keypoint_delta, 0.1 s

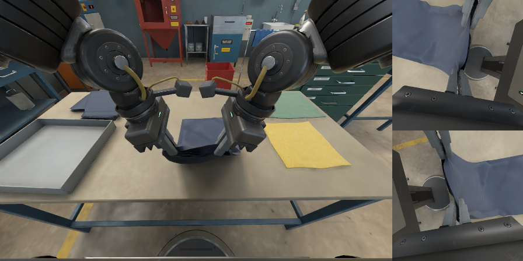R 58 263 200, -31 95 2, 0 -2 100, 8. L -59 262 198, 31 95 2, 1 2 -100, 4. Base. Head 0 45. Camera 1285, 0 71 71, 100 0 0

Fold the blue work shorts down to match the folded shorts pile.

R500476499500499492500502483 L500477498500498485499501494 B500500500
